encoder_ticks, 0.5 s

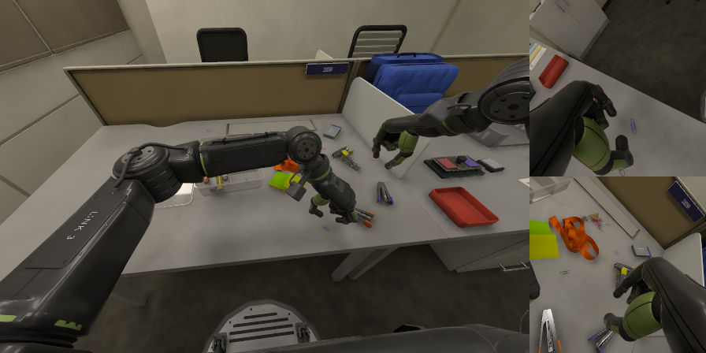R joints 105 84 -78 124 87 -79 31, 403 -332 161, 0 0 -100, 99 17 0, 14, tips 15 27 124, 15 67 125, 6 44 74, -10 40 66, -21 39 60. L joints 86 -3 -85 85 105 -63 -34, 324 -198 36, 0 0 -100, 46 89 0, 17, tips 17 -25 107, 17 -69 108, 6 -44 74, -10 -40 66, -21 -39 59. Torso joints 222. Base. Head -6 46. Camera 101 -11 442, 69 -7 -72, -10 -100 0
3239,3004,1161,3456,3037,1144,2403,14,15,27,124,15,67,125,6,44,74,-10,40,66,-21,39,60,3022,2009,1084,3014,3241,1327,1666,17,17,-25,107,17,-69,108,6,-44,74,-10,-40,66,-21,-39,59,222,0,0,2048,1983,2570

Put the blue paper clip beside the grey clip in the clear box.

3241,3002,1163,3455,3039,1141,2403,13,15,27,124,15,66,125,6,43,74,-10,40,65,-21,39,60,2971,1982,1057,2969,3258,1313,1532,17,17,-26,107,17,-69,107,7,-44,74,-10,-40,66,-22,-39,59,220,0,0,2048,1984,2570
